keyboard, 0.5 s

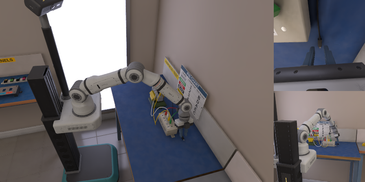R 327 1005 750, 8 96 -27, 95 1 32, 24. Base. Camera 1047, 1 64 76, 100 -2 0

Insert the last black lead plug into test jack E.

> f25 w4 i2 q2 j1
